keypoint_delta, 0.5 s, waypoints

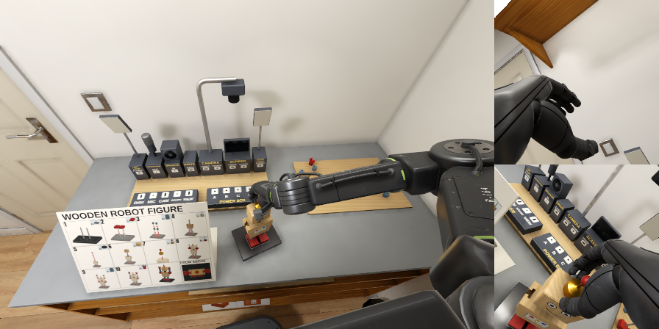R 32 519 304, -11 99 -4, -40 -1 92, 31, tips 12 18 105, 20 61 106, 5 61 105, -9 33 56, -18 33 50. L -441 170 242, 1 59 80, 26 77 -58, 50, tips 13 -8 104, 17 -71 106, 3 -70 105, -11 -71 102, -23 -72 92. Base. Head -12 48. Camera 1600, 0 74 67, 100 0 0

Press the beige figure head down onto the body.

R500499505513500504494500482t500500500i500499500m500500501r500500499l500500499 L500500501500501500500501500t500500500i500500500m500499500r500500500l500500500 B500500500
